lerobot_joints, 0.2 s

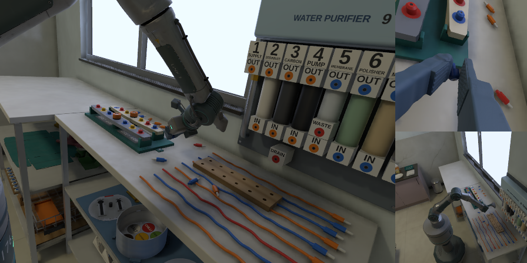R joints -1 44 95 65 61 35, 623 201 911, 2 79 -61, 98 11 17, 13. Torso joints 134. Base. Camera 292 -493 1197, 50 80 -33, 87 -48 15
{"j1.pos": -0.5, "j2.pos": 44.1, "j3.pos": 95.4, "j4.pos": 64.7, "j5.pos": 61.0, "j6.pos": 35.0, "grip.pos": 15, "t1.pos": 134.3, "forward.pos": 0.0, "left.pos": 0.0, "turn_left.pos": 0.0}

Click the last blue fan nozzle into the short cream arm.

{"j1.pos": -6.5, "j2.pos": 39.9, "j3.pos": 97.5, "j4.pos": 62.4, "j5.pos": 54.3, "j6.pos": 39.9, "grip.pos": 9, "t1.pos": 134.3, "forward.pos": 0.0, "left.pos": 0.0, "turn_left.pos": 0.0}
